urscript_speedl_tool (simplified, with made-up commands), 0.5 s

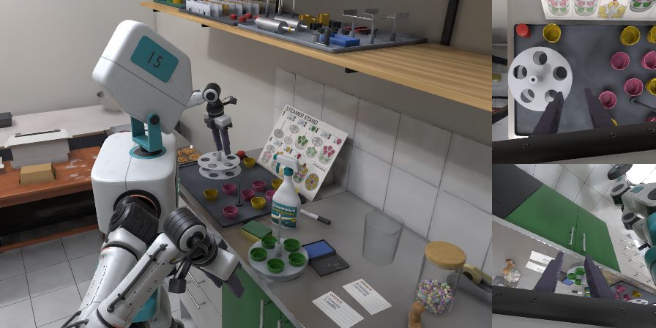R -26 666 751, 29 86 41, -81 0 59, 44. L -81 725 1637, 16 98 12, 64 -1 -77, 44. Base. Camera 878, 1 43 90, 100 -2 0

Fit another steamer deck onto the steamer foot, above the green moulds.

right: speedl(in_tool([0.000, 0.000, 0.000, 0.00, 0.00, 0.00]), a=5)
right: rq_move(168)
left: speedl(in_tool([0.081, -0.181, 0.045, -0.02, 0.12, 0.08]), a=5)
left: rq_move(167)
set_base([0.000, 0.000, 0.000])
